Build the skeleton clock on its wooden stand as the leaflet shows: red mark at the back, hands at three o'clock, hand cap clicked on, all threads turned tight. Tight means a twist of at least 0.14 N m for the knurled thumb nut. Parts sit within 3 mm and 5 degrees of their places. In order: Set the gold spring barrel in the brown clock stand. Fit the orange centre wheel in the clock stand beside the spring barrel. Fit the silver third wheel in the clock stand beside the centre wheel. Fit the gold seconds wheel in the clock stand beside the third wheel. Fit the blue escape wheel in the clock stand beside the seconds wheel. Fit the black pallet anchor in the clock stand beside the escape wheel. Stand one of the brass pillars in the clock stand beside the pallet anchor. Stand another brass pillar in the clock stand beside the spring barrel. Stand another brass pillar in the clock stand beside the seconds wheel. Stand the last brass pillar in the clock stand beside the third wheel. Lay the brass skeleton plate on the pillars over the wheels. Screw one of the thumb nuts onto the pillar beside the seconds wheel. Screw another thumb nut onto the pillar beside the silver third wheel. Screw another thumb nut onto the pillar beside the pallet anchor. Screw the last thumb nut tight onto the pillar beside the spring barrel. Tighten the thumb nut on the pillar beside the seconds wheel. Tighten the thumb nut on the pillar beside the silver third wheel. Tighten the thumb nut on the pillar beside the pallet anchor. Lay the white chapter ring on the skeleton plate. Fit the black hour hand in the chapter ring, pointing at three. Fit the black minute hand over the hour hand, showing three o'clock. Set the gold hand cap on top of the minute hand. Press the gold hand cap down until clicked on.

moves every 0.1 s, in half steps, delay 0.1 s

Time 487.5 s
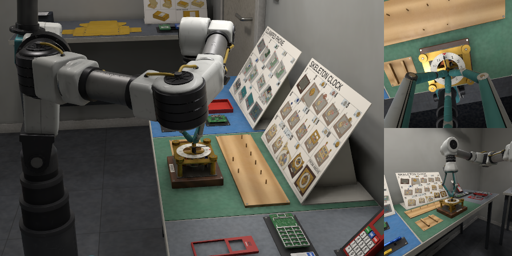C523 R506643576499600500444499417000t500494700i506504700m495503700e500584489

R499510502t500502499i498499499m503498499
R497514501t500506498i493496498m508495497
R497516501i493496497
R497518501t500508497i491495496m510494496
R499520502t500509497i490494496m511493496
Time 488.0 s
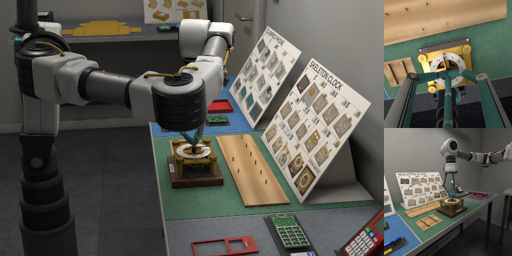C523 R506645576499600500444500417000t500495700i505504700m495503700e500585489

R499522502
hold
R500522500m511493496
R500524500
hold
hold
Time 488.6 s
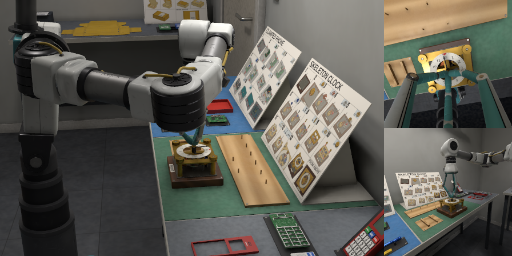C523 R506645576499600500444500417000t500495699i506504699m495504700e500585489

R499512502
R499502502
R499492502
R499484502
R497482501
hold
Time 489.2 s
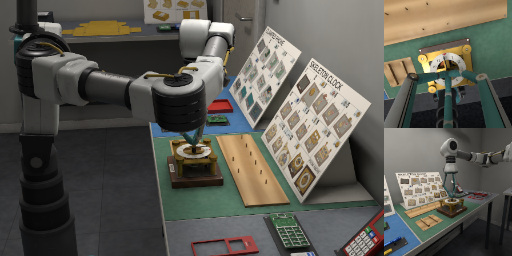C523 R507644576499600500444499417000t500496700i505503700m496503700e500585490

Rt500509497i489493496m512492495
Ri489493495m513492494
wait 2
Rt500508497i491494496m510493495
Rt500500498i498499497m502498497
Rt500491499i506503499m493503499
Rt500489500i509505500m490505500
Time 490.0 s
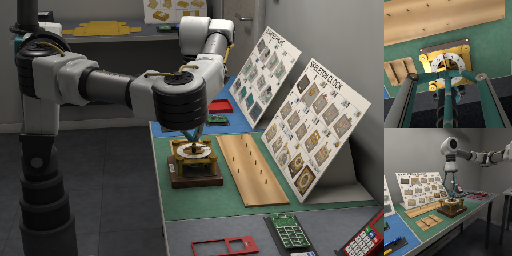C523 R506643576499600500444499417000t500494699i505503699m495503699e500584490

hold
Rt500496501
Rm499501500
hold
R499502502
R499512502
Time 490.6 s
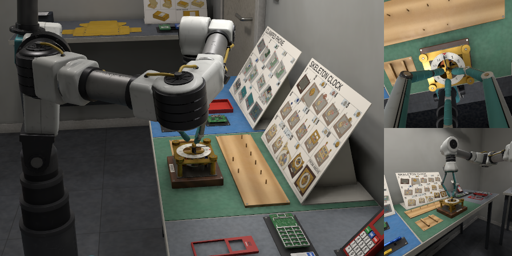C523 R506643576499600500444499417020t500484700i514508699m486508700e500584490

R499520502499500497500
R499524502
R498520503
hold
hold
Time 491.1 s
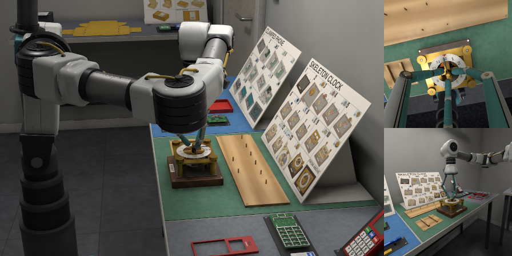C523 R507647576500600500444500417020t500484700i514508699m486508700e500586489

hold
R497500501
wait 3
Rt500504500i498499500m503498500
Rt500506500i496498500m504497500
Rt500506500m504497500
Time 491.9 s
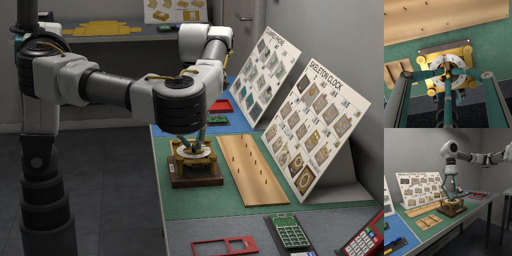C523 R507647576500600500444500417014t500487700i512507699m488507700e500586489

Rt500504500i496498500m504497500
Rt500502499i499499499m503499499
Rt500505498i495497498m506497497
Rt500506498i495497498m507496497
Rt500506498i494497498m507496497
Rm507496497
Ri495497498
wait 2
R497494501
hold
R499492502
R498492503
Rt500506498i494497498m508495497
Rt500507497i493496497m509494496
Rt500508497i492495497m510494496
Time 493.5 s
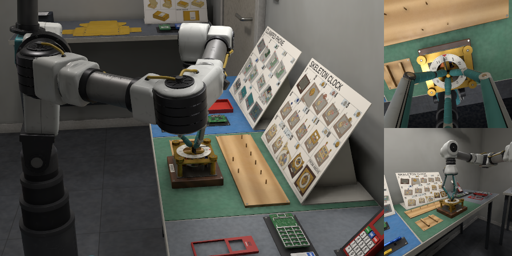C523 R507647577500600500444500417008t500491699i509506699m490506699e500586489

R497494501
hold
hold
R496498502
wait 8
Rt500504499i495498498m505497498
R497492501t500501500i499500500m500500501
R497490501t500499500i501500500m499500500
Rt500498500i501501500m499501500
Rt500498499i502501499m498501499
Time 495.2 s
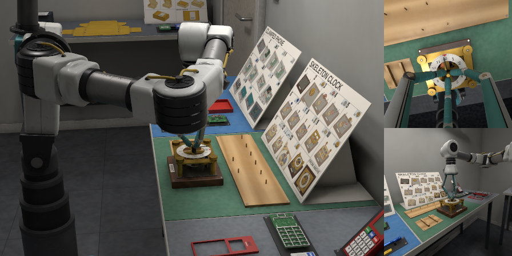C523 R507646577500600500444500417011t500489699i510506699m489506700e500586489

Rt500497500i503501500m497502500
Rt500491500i508504500m493504500
Rt500486500i512507500m489506500
Rt500483500i515509500m486508500
Rt500483500i516509500m484509500
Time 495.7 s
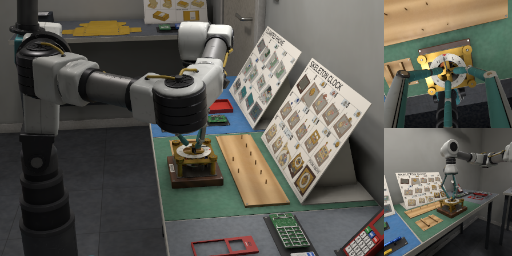C523 R507646576500600500444500417039t500474699i523513699m478513699e500586489

Rt500483500i516509500m484509500
Rt500483500i515508500m485509500
Rt500489500i509505500
Rm495503500
hold
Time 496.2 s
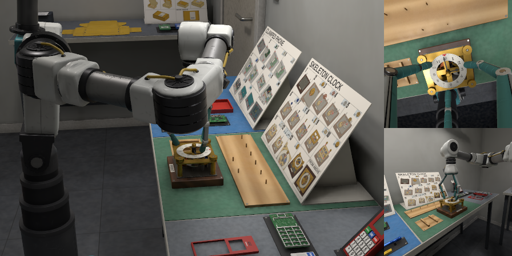C523 R507646576500600500444500417083t500452699i541524699m458524700e500586489

hold
R499486502
R499466502
R499446502500520500500
R496434502500556500500
R496430502500590500500
R496428502500612500500
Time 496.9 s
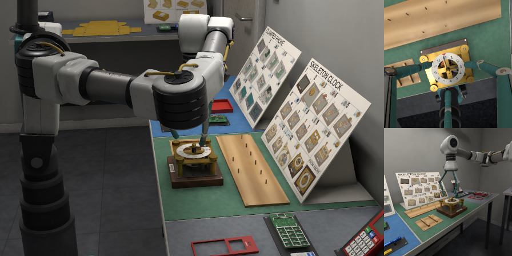C523 R507639576500600500432500427083t500452699i542524699m458524700e500582490

R497428501500622500500e497460501
R499430502500626500500e496454499
R497442501500606500500e496462499
R496462502500570500500
R498480503500536500500
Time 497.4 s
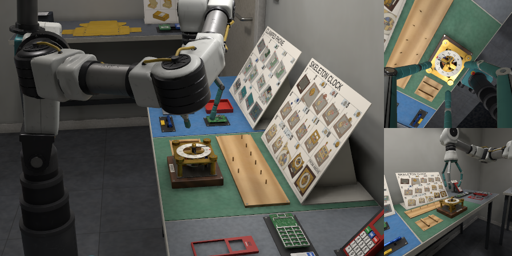C523 R507626576500600500400500494083t500452699i542524699m458524700e500574491

hold
hold
hold
hold
R505522496500460500500t500505500i496498500m504497500
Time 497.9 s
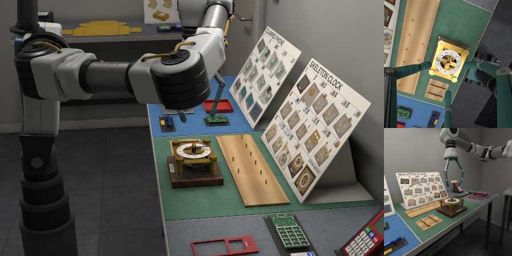C523 R507625577500600500400500504083t500452699i542524699m458524700e500574491

R511544491500422500500
R514556486500402500500t500505500i496498500m504498500
R513554487500404500500t500505500i496498500m504498500
R511544488498416499500t500505500i496498500m504498500
R508538491498426499500t500505500i496498500m504498500
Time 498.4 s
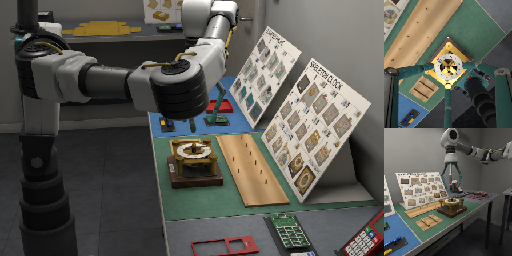C523 R509633575500600500409500457071t500459699i536521699m463521700e499580489

R507536493498434499500t500505500i496498500m504498500
R509534494500436500500t500505500i496498500m504497500
R507534493500438500500t500505500i496498500m504497500e490516483
R509534494500438500500t500505500i496498500m504497500e490514483
R506538494500440500500t500505500i496498500m505498500
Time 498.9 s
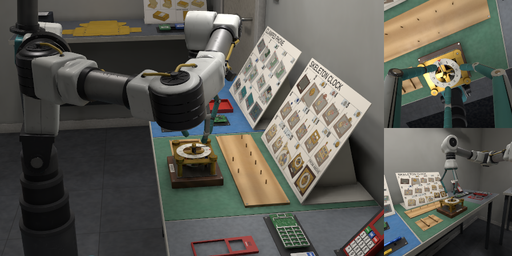C523 R511640573500600500437500422056t500467699i531518699m469517700e498584487

R506538494500444500500t500505500i496498500m505498500
R502530497500458500500t500505500i496498500m505498500
Rt500505500i496497500m505497500
Rt500505500i497497500m504497500
Rt500505500i497498500m504497500
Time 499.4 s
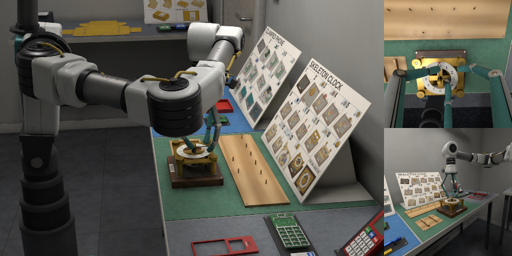C523 R512646572500600500463500407041t500475699i525514699m477514700e498586486

Rt500505500i496498500m505497500
Rt500505500
Rt500504500i496498500m505498500
Rt500504500i497498500m505498500
Rt500504500i493496500m505497500
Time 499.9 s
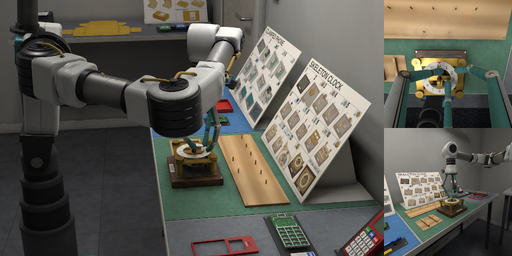C523 R512646572500600500463500407026t500483699i519511699m483510700e497586486

Ri497498500m504497500
Ri497498500
Ri501500500
R499498502t500504499i495497499m505497498
Rt500500501i499500500m501500500
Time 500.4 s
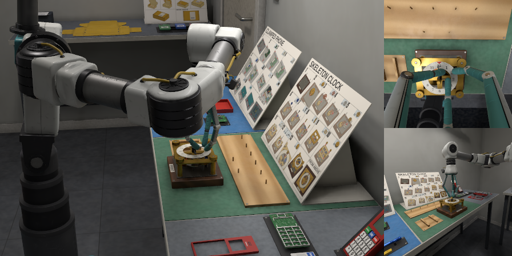C523 R512646572500600500463500407015t500487699i515508699m489506699e497586486

Rt500501500i499500500m501499500
Rt500498501i499500501m498501501
Rt500499500
hold
Rm499501500
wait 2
Rt500505500i496497500m504498500
hold
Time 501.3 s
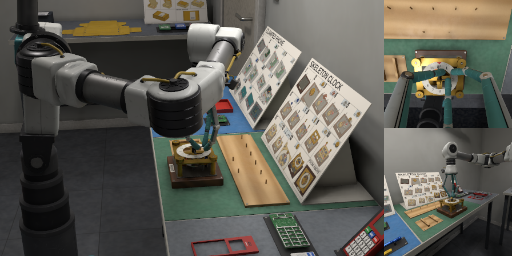C523 R512646572500600500463500407012t500488700i511507700m489506699e498586486

Rt500505500i496497500m504497500
Rt500505500i495497500m504497500
Rt500505500m504497500
Rt500505500i495498500m504498500
Rt500504498i495497498m505498498
Rt500506498i493496497m507496497
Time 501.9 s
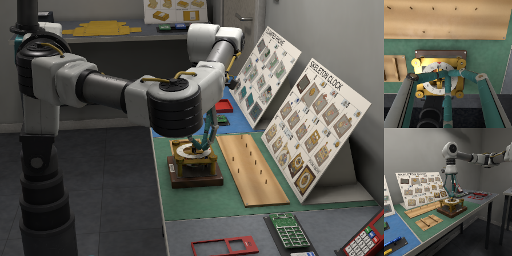C523 R512646572500600500463500407000t500495700i505503700m495503700e498586486

Rt500506498i492495497
hold
Rt500506498
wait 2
R498500503
R498504503
R498510503
R498512503
R498512503
R495510504
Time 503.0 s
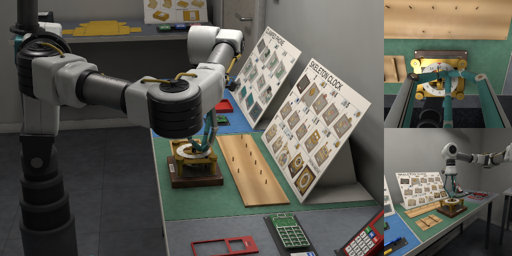C523 R512648572500600500463499407000t500495700i505503700m495503700e498587486

R493508503i493496497
R492504502t500505498
R491500499
R491498499i494496497
R491498499
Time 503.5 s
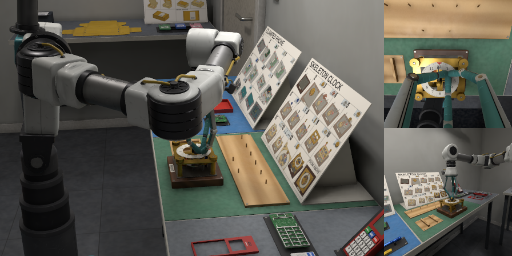C523 R512650572500600500463500407000t500495700i505503700m495503700e497588486

hold
hold
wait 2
R501492503
R503486502i494497498
R505478503
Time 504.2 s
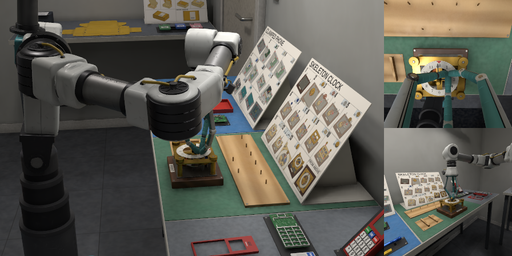C523 R511649572500600500463500407000t500495700i505503700m495503700e497587485

R503476502
R501480503
R499486502
hold
hold
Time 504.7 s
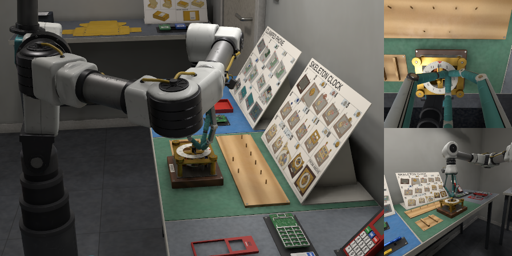C523 R512646572500600500463500407000t500495700i505504700m495503700e498586486

Rt500504498
hold
R496494502500494500500
R491474506500460500500t500492500i505503499m496503499
R485452512500424500500t500471501i524514501m477513501
R483442515500408500500t500464501i536521500m465521500
